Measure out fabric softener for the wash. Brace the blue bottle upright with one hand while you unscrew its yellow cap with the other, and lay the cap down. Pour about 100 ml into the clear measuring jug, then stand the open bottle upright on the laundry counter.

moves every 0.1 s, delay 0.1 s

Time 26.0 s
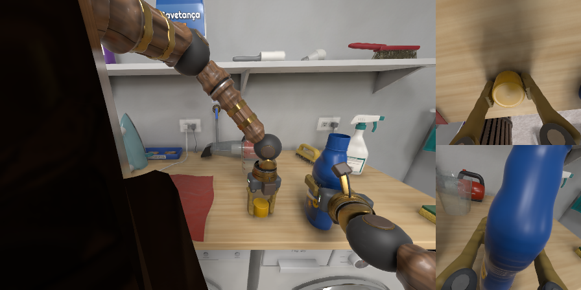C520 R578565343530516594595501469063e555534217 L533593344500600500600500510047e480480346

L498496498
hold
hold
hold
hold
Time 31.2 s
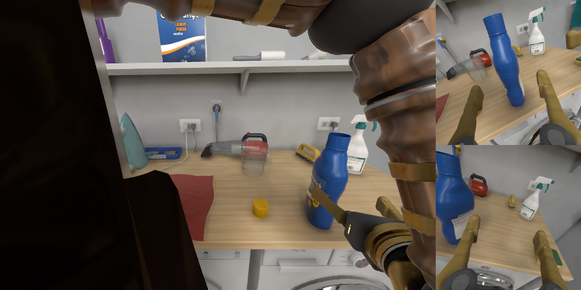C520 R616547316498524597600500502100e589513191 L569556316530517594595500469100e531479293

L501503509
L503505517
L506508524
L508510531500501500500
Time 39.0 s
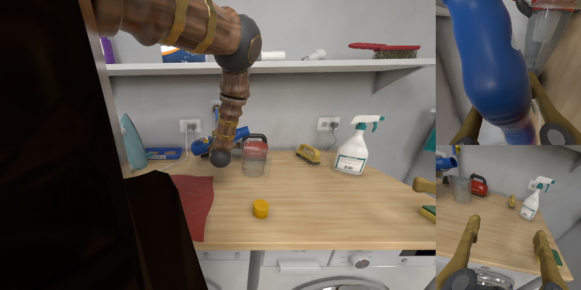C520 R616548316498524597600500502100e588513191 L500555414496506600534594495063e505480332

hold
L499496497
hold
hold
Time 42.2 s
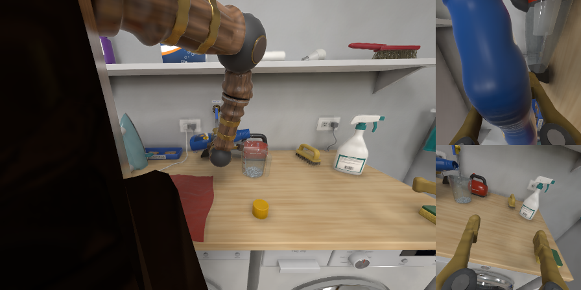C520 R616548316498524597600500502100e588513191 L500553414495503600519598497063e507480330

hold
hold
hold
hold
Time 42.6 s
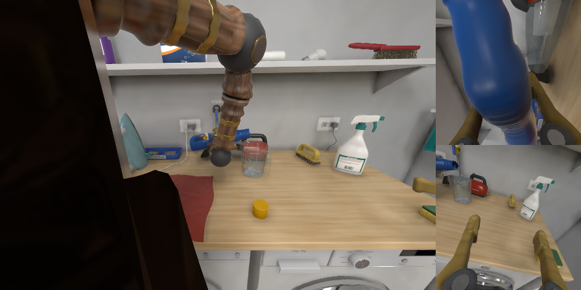C520 R616548316498524597600500502100e588513191 L500553414495503600519598497063e507480330

hold
hold
hold
hold
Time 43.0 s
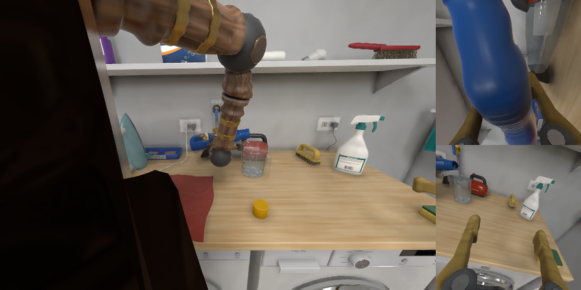C520 R616548316498524597600500502100e588513191 L500553414495503600519598497063e507480330

hold
hold
L498496498501500502500
L498495498501500503500
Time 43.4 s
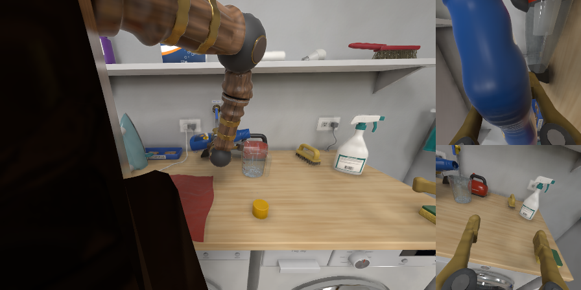C520 R616548316498524597600500502100e588513191 L500553414495503600519598497063e507480330

L498494498501500504500
L498494498501500504500
hold
hold
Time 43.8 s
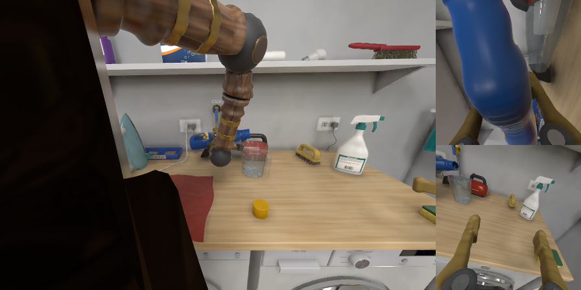C520 R616548316498524597600500502100e588513191 L500552414495503600516599498063e507480330

hold
hold
L497497498500500501500
hold
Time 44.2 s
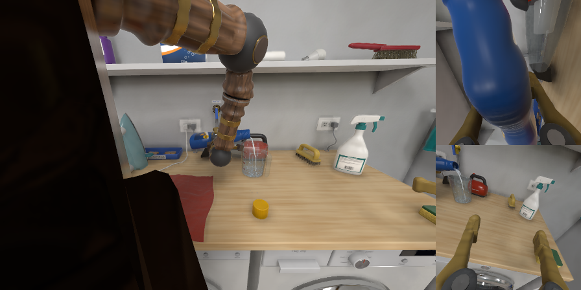C520 R616548316498524597600500502100e588513191 L500552414495502600515599498063e507480330

hold
hold
hold
hold
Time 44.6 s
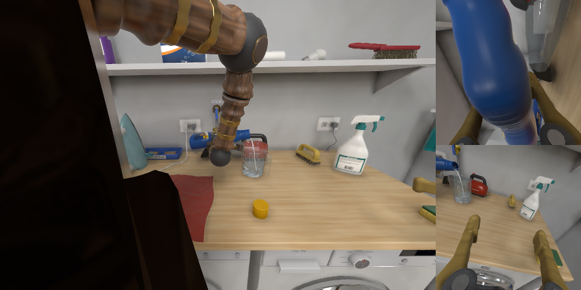C520 R616548316498524597600500502100e588513191 L499552414495503600515599498063e507480330

hold
hold
hold
hold
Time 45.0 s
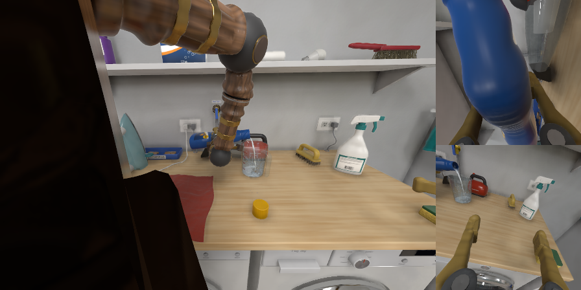C520 R616548316498524597600500502100e588513191 L499552414495503600515599498063e507480330

hold
hold
hold
hold
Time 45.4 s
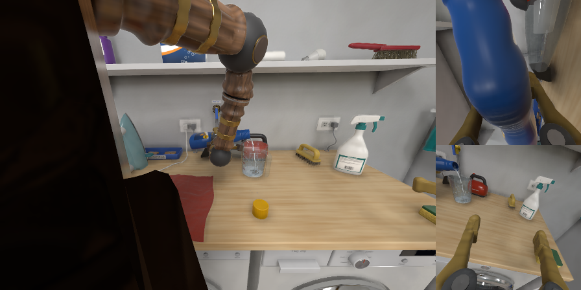C520 R616548316498524597600500502100e588513191 L499552414495503600515599498063e507480330

hold
hold
hold
hold
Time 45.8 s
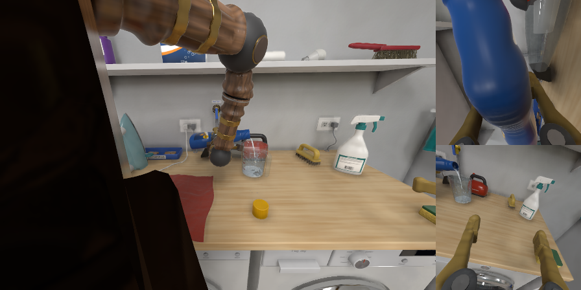C520 R616548316498524597600500502100e588513191 L499552414495503600515599498063e507480330

hold
hold
hold
hold
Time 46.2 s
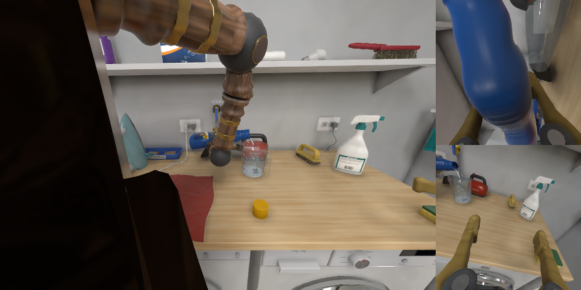C520 R616548316498524597600500502100e588513191 L499552414495503600515599498063e507480330

hold
hold
hold
hold
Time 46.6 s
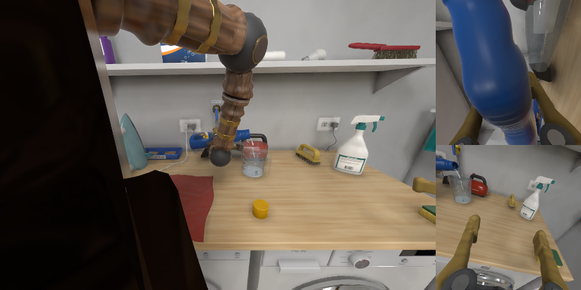C520 R616548316498524597600500502100e588513191 L499552414495503600515599498063e507480330

hold
hold
hold
hold
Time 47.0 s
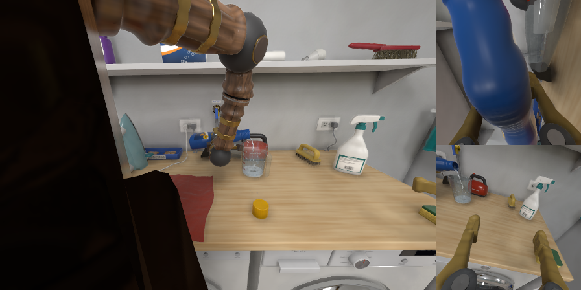C520 R616548316498524597600500502100e588513191 L499552414495503600515599498063e507480330

hold
hold
hold
hold
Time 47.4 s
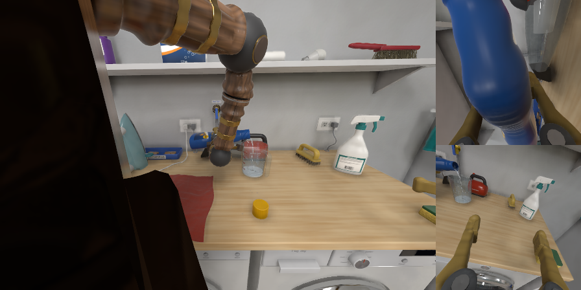C520 R616548316498524597600500502100e588513191 L499552414495503600515599498063e507480330

hold
hold
hold
hold
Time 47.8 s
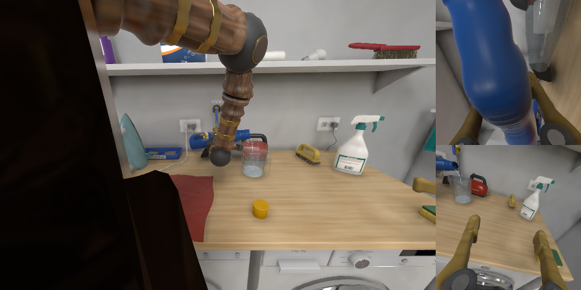C520 R616548316498524597600500502100e588513191 L499552414495503600515599498063e507480330

hold
hold
hold
hold
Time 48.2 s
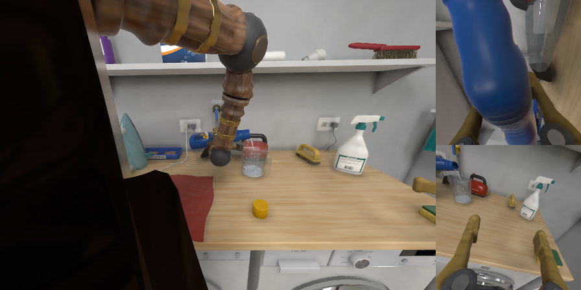C520 R616548316498524597600500502100e588513191 L499552414495503600515599498063e507480330

hold
hold
hold
hold
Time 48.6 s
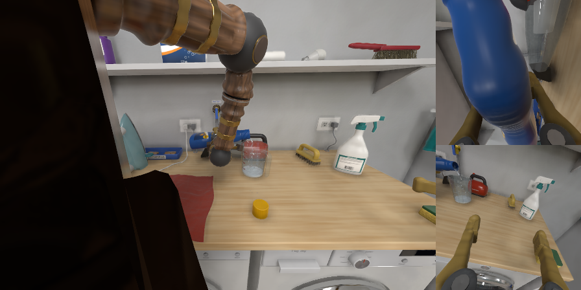C520 R616548316498524597600500502100e588513191 L499552414495503600515599498063e507480330

hold
hold
hold
hold
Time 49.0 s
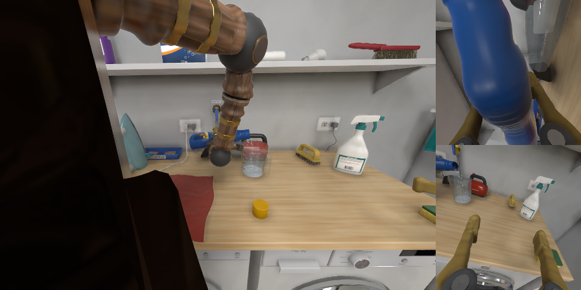C520 R616548316498524597600500502100e588513191 L499552414495503600515599498063e507480330

hold
hold
hold
hold
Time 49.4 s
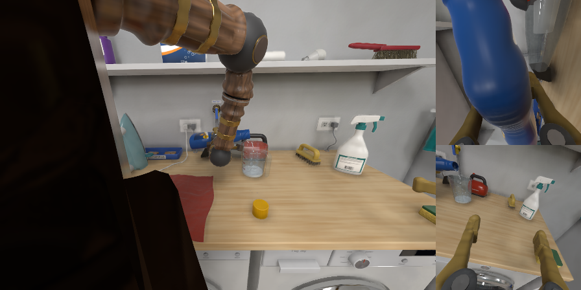C520 R616548316498524597600500502100e588513191 L499552414495503600515599498063e507480330

hold
hold
hold
hold
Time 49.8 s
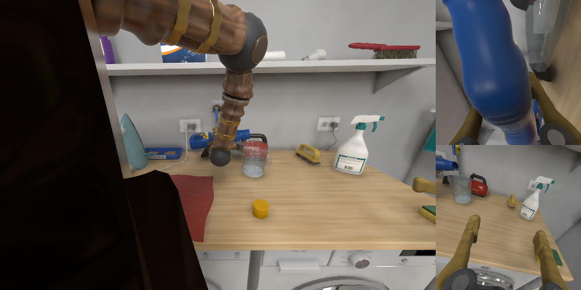C520 R616548316498524597600500502100e588513191 L499552414495503600515599498063e507480330

hold
hold
hold
hold
